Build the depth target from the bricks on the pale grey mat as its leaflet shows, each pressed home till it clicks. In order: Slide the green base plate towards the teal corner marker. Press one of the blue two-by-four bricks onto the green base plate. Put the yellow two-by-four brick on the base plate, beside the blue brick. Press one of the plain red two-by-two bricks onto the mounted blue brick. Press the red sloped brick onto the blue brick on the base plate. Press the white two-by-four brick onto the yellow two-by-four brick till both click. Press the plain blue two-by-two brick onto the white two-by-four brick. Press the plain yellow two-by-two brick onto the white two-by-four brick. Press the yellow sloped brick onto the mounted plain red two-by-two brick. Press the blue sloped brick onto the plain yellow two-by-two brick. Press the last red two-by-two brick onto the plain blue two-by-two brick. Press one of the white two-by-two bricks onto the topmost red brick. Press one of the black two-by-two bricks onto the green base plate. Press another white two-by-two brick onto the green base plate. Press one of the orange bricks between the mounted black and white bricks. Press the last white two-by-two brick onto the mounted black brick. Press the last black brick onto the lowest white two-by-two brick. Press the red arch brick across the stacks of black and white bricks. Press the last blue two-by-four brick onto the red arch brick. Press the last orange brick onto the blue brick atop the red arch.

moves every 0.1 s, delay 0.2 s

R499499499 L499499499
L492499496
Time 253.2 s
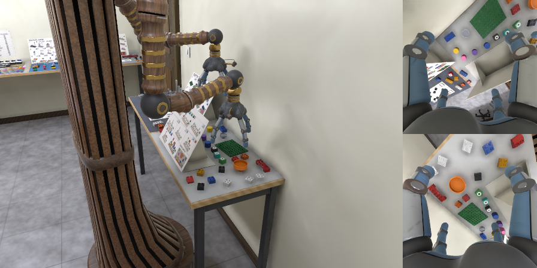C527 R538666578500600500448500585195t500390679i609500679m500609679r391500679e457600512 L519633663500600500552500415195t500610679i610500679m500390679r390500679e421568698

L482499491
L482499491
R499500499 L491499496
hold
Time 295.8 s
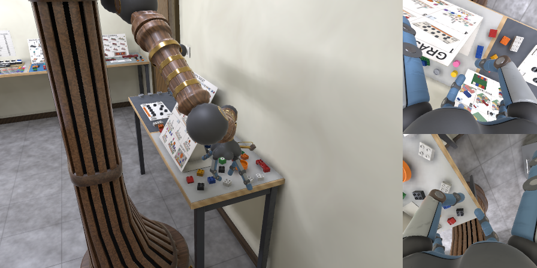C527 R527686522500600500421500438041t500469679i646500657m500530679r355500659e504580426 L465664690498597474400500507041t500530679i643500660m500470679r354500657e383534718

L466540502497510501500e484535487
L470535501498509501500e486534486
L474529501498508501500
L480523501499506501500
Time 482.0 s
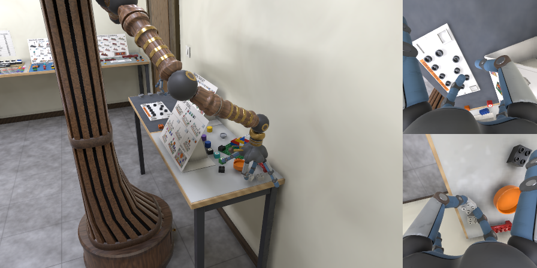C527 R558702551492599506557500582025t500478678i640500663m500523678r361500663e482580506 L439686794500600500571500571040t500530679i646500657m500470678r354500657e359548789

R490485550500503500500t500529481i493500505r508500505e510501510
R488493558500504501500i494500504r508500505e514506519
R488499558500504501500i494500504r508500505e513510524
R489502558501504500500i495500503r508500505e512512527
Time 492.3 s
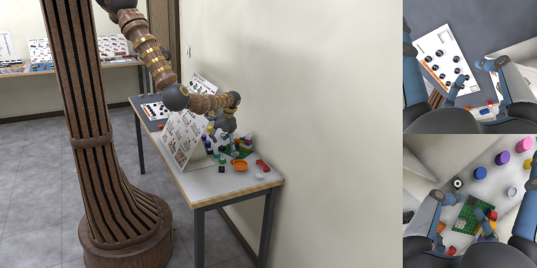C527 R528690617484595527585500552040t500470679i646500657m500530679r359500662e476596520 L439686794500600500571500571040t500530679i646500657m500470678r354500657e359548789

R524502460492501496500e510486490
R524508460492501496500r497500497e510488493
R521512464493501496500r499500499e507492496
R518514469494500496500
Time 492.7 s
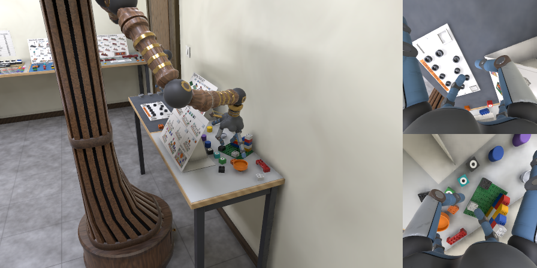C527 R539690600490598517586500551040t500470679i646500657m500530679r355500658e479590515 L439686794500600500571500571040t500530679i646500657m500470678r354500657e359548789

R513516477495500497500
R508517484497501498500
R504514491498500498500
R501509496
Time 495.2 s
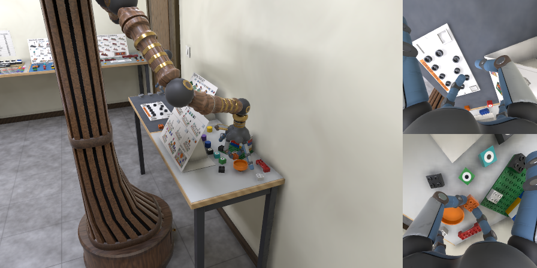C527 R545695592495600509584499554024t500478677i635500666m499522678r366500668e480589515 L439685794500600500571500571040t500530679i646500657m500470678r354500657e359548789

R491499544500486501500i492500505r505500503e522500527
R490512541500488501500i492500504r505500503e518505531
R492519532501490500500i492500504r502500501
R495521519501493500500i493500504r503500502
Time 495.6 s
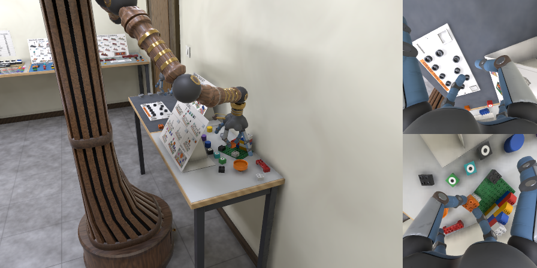C527 R542692608493599507574500567024t500478677i626500671m500522678r371500671e489588524 L439686794500600500571500571040t500530679i646500657m500470678r354500657e359548789

R497521509r504500502
R498517503501499499500i495500503r504500502 L499498498
R499511499
R500507498r502500501
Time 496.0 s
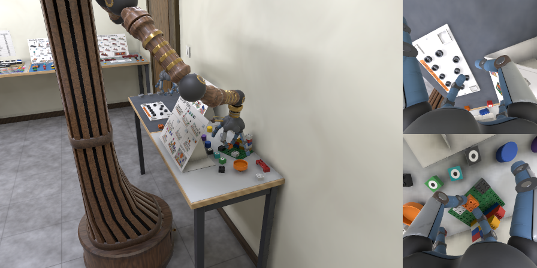C527 R540702616492599507568501573024t500478677i619500675m500522678r376500674e490592532 L439686794500600500571500571040t500530679i646500657m500470678r354500657e359548789

R499505499r503500501
hold
hold
R500499499r504500501
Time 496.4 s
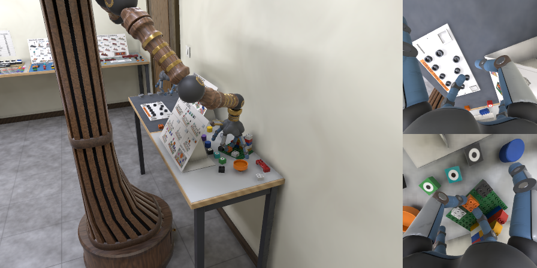C527 R540705616492599507568500573024t500478677i616500677m500522678r379500675e490592532 L439686794500600500571500571040t500530679i646500657m500470678r354500657e359548789

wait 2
R500500499
R500501499
R500502499
R499503499
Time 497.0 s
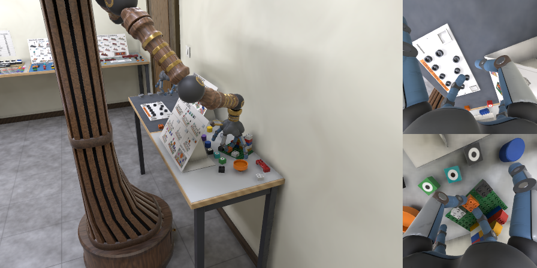C527 R540705616492599507568500573024t500478677i616500677m500522678r384500676e490593533 L439686794500600500571500571040t500530679i646500657m500470678r354500657e359548789

R499503499
R499502498
R500502498
hold
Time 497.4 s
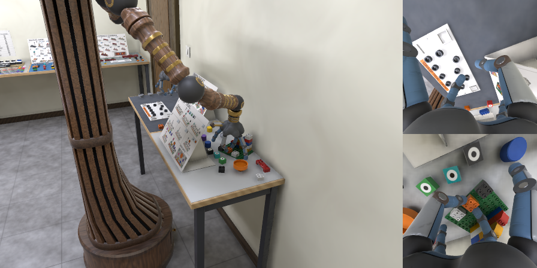C527 R540706616492599507568500573024t500478677i616500677m500522678r384500676e489593533 L439686794500600500571500571040t500530679i646500657m500470678r354500657e359548789

hold
R499500499
hold
hold
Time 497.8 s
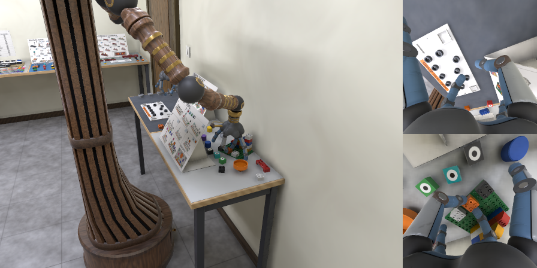C527 R540707616492599507568500573024t500478677i616500677m500522678r384500676e489593534 L439686794500600500571500571040t500530679i646500657m500470678r354500657e359548789

R500501499
R500502499
R499504499500501500500
R499506499
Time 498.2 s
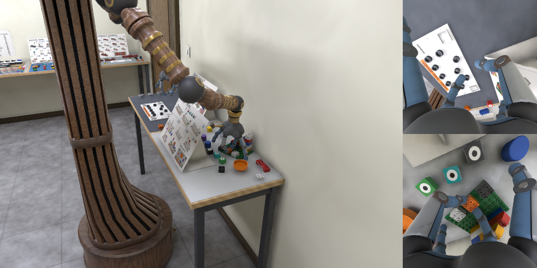C527 R540707616492599507568500573024t500478677i616500677m500522678r384500676e489593534 L439685794500600500571500571040t500530679i646500657m500470678r354500657e359548789

R499509499500500500500
R499511499
hold
hold
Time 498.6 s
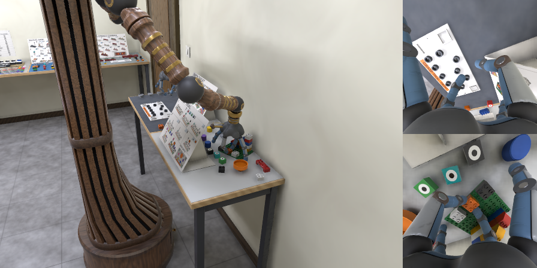C527 R540708616492599507568500573024t500478677i616500677m500521677r384500676e489594535 L438685794500600500571500571040t500530679i646500657m500470678r354500657e359548789

hold
R499507499
R499504499t500522487m500467479e503499502
R499502499t500508496m500488494
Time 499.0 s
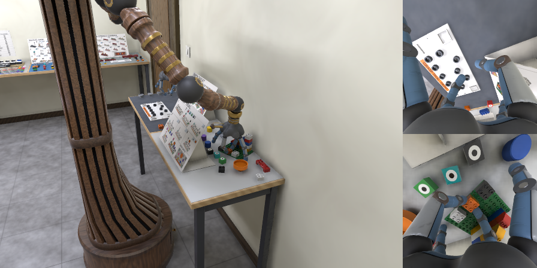C527 R540708616492599507568500573024t500478677i616500677m500521677r384500676e489594535 L439686794500600500571500571040t500530679i646500657m500470678r354500657e359548789

R499501499t500499500m500499500
Rt500499500m500501500
Rt500499500m500501500
Rt500499499m500502499
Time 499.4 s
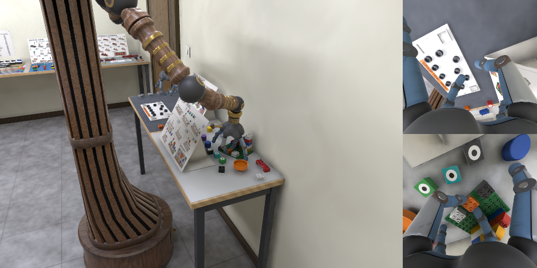C527 R540708616492599507568500573028t500475678i616500677m500523678r384500676e490593534 L439686794500600500571500571040t500530679i646500657m500470678r354500657e359548789

R499499499t500497500i502500499m500504500r498500499
R499492498m500504500
R501485496t500498500m500503500
R506482487500503500500t500499500i514500492m500503500r487500493
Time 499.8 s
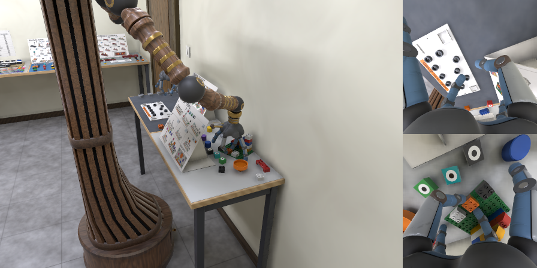C527 R540706616493599507568500573035t500472678i617500676m500527678r383500676e490593533 L439686794500600500571500571040t500530679i646500657m500470678r354500657e359548789

R511482477499507499500t500499501i517500490m500503501r484500491
R517486466499510499500t500498501i517500490r479500487
R522491458499512499500i514500491e497492482
R524495454498513499500i511500492r490500493e498491484
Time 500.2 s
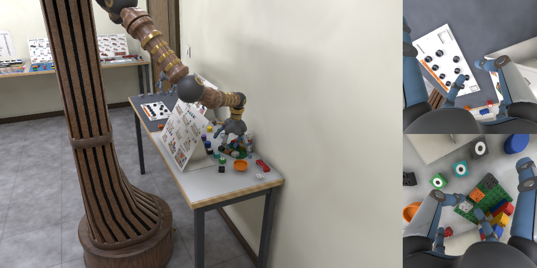C527 R545700606495600507575500566039t500471678i632500668m500529678r368500668e488590526 L439685794500600500571500571040t500530679i646500657m500470678r354500657e359548789

R523497454498513499500i509500493r493500495e497494487
R523498454498513499500i506500495r494500495e496495489
R524498455498514499500e498495491
R524499455498514499500e500495493
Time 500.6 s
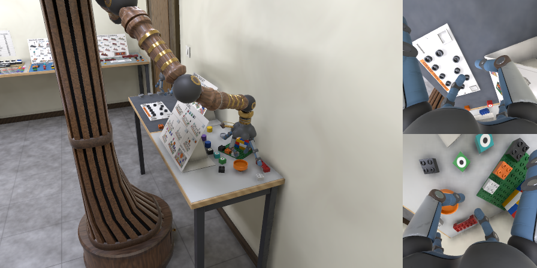C527 R556698586497600505587500550040t500470678i645500659m500530679r356500659e486587518 L439685794500600500571500571040t500530679i646500657m500470678r354500657e359548789

R523499455498513499500e501495495
R521500458498512499500e502495497
R519502463498510499500
R515503470498508499500
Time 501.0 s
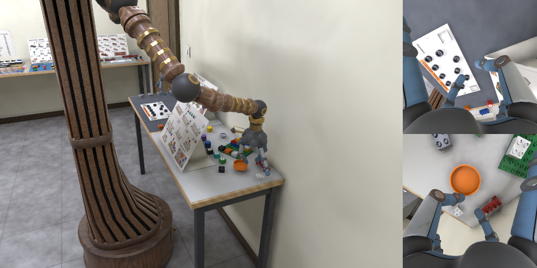C527 R567698567499600503595500531040t500470678i646500658m500530679r354500657e486585515 L439685794500600500571500571040t500530679i646500657m500470678r354500657e359548789

R512503476498507499500
R507504484498505499500
R504505491
R501503496499501499500
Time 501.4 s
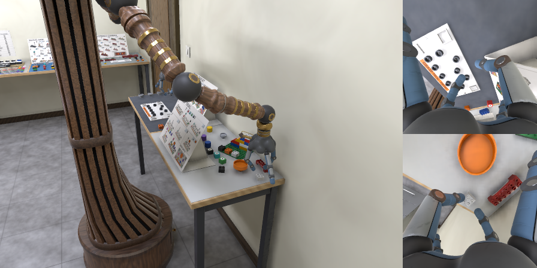C527 R572700556499600501598501520040t500470678i646500658m500530679r354500657e487585516 L439685794500600500571500571040t500530679i646500657m500470678r354500657e359548789

hold
hold
hold
R499507500
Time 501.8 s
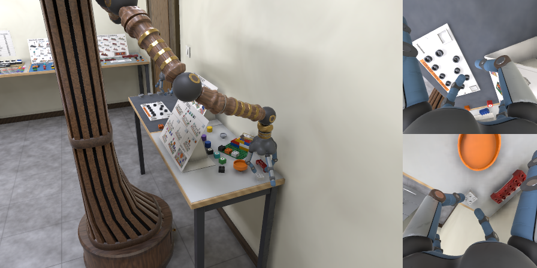C527 R573701555500600500598500519040t500470678i646500658m500530679r354500657e487585516 L439685794500600500571500571040t500530679i646500657m500470678r354500657e359548789

R499514500
R499516501
R499514500t500502500m500498500
R499511499t500504500m500496500
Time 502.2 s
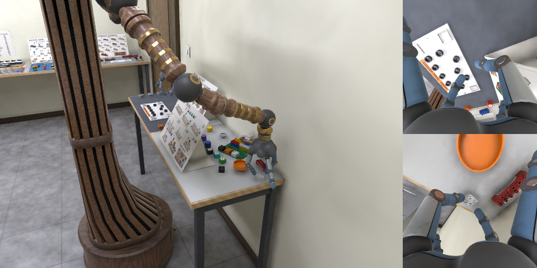C527 R573706555500600500598500519040t500470678i646500658m500530679r354500657e487587520 L439685794500600500571500571040t500530679i646500657m500470678r354500657e359548789

R499507499m500495500e505500506
R499503500t500504500m500495500
Rt500504500m500495500
Rt500504500m500495500
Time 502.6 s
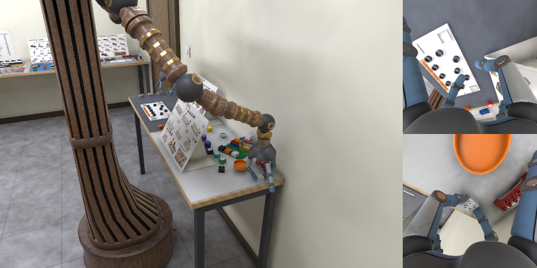C527 R573710555500600500598500519032t500474678i646500658m500525679r354500657e488587522 L439685794500600500571500571040t500530679i646500657m500470678r354500657e359548789

R499498499t500500499m500498499
R499491499t500511494i498500502m500482490r503500503
R499483500t500523486i494500505m500466477r506500505
R496475505501498500500t500531480i491500508m500458468r508500506
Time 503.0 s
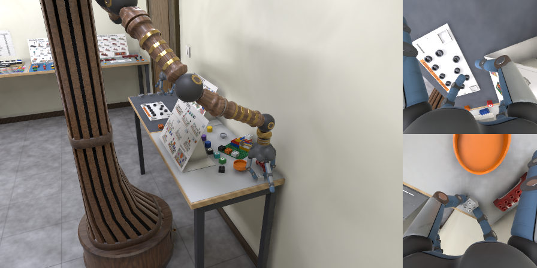C527 R573708555500600500598500519028t500476678i646500658m500523679r355500658e488587521 L439685794500600500571500571040t500530679i646500657m500470678r354500657e359548789

R490471513501496500500i491500507r508500506
R482475527500493500500i492500506r508500506e498494490
R475483539500490501500i492500506r508500505e501497497
R471490545500488501500i492500505r508500505e501502504
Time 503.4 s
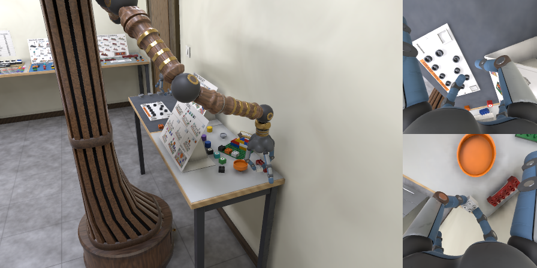C527 R569697562501600500597499525024t500478678i636500666m500522678r364500665e485584514 L439685794500600500571500571040t500530679i646500657m500470678r354500657e359548789

R470496547500488501500i492500505r508500505e502505508
R470499547500488501500i495500503r507500504e504505511
R471500546500488501500i494500503r507500504e505506513
R471501546501488500500r507500504e506506516
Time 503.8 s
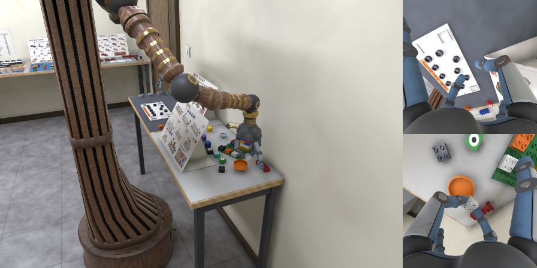C527 R556694583500600499590500543024t500478677i627500672m500522678r373500671e485586516 L439686794500600500571500571040t500530679i646500657m500470678r354500657e359548789

R470501546501487500500e507506518
R471501546501487501500i495500502r506500503e509506520
R471502545500488501500i495500502r506500503e510507522
R474502542500489500500e509506523
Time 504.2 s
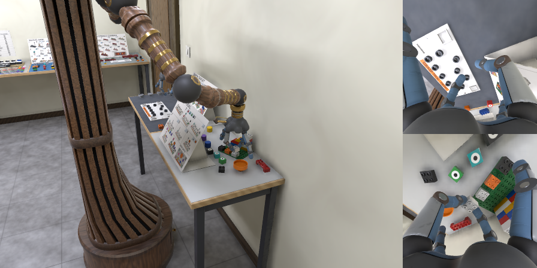C527 R543695604500600500580500560024t500478677i621500675m500522678r380500675e487589523 L439686794500600500571500571040t500530679i646500657m500470678r354500657e359548789

R476502537501491500500i496500502e507506522
R480503530501492500500
R484505522501494500500
R491507512500496500500
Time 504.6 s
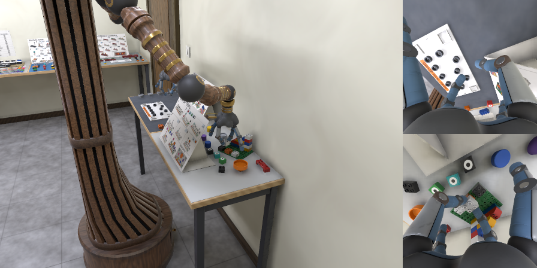C527 R533696621500600500570500571024t500478677i616500677m500522678r385500677e490591531 L439686794500600500571500571040t500530679i646500657m500470678r354500657e359548789

R496509504
R499507501
R499504500501500500500
hold
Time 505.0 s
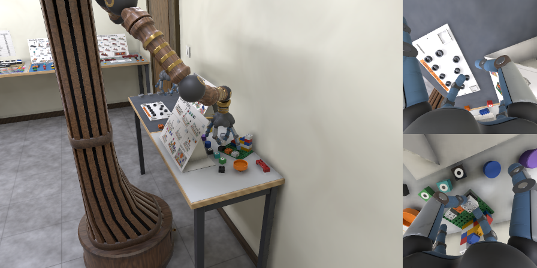C527 R530700625500600500568500573024t500478677i615500677m500522678r385500677e490593535 L439686794500600500571500571040t500530679i646500657m500470678r354500657e359548789

hold
hold
R500501498500501500500
R500502498
R500503499
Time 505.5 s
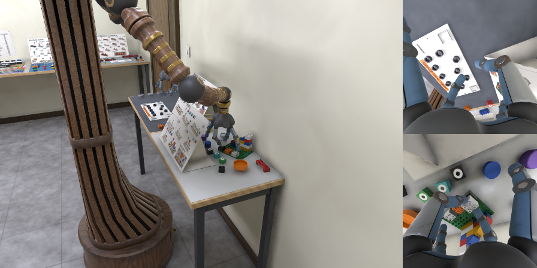C527 R530700625500600500568500573024t500478677i615500677m500522678r385500677e490593535 L439686794500600500571500571040t500530679i646500657m500470678r354500657e359548789

R500504499
R499505499
R499505499
R499505499
